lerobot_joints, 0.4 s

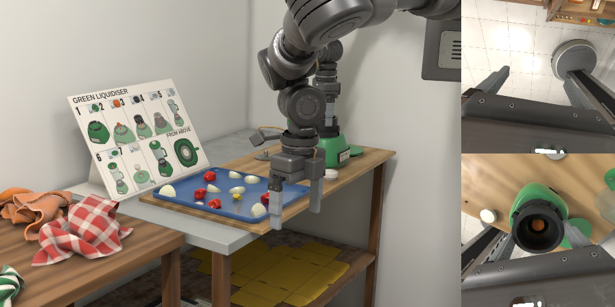R joints 93 53 -120 114 -64 -9 118, 433 -368 155, 0 0 -100, 51 -86 0, 91. L joints 88 66 -122 130 -63 -22 126, 321 401 135, 1 1 -100, -38 -93 -1, 110. Torso joints 923. Camera 76 1417 534, 33 -90 -26, -94 -35 1
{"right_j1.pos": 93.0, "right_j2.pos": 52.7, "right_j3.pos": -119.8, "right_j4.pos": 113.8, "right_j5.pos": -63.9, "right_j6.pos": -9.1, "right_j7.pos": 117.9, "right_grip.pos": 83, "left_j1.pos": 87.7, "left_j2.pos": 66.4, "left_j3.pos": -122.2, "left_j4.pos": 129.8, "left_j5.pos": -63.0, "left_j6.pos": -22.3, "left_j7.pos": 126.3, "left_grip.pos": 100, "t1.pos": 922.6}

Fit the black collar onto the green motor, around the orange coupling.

{"right_j1.pos": 92.1, "right_j2.pos": 52.6, "right_j3.pos": -119.8, "right_j4.pos": 113.2, "right_j5.pos": -63.3, "right_j6.pos": -9.6, "right_j7.pos": 117.4, "right_grip.pos": 70, "left_j1.pos": 87.8, "left_j2.pos": 66.3, "left_j3.pos": -122.2, "left_j4.pos": 129.9, "left_j5.pos": -63.0, "left_j6.pos": -22.3, "left_j7.pos": 126.4, "left_grip.pos": 100, "t1.pos": 922.6}
